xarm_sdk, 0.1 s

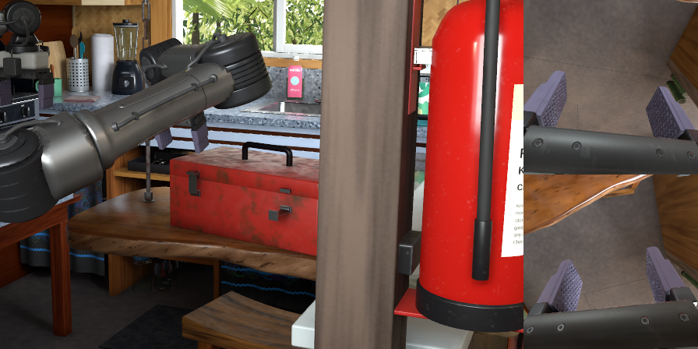R 617 -202 1193, 32 -6 -94, -13 -99 2, 76. L 608 163 1254, 0 0 -100, 0 -100 0, 94. Camera -922 -958 1506, 91 35 -22, 36 -93 1
right.set_servo_cartesian([617.2, -201.7, 1192.8, 179.0, -19.2, -6.9])
right.set_gripper_position(687)
left.set_servo_cartesian([608.0, 162.8, 1253.8, -179.9, 0.0, 0.0])
left.set_gripper_position(850)

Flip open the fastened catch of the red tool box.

right.set_servo_cartesian([647.6, -167.6, 1173.3, 179.4, -24.6, -9.0])
left.set_servo_cartesian([607.9, 162.8, 1253.7, -180.0, -0.1, 0.0])
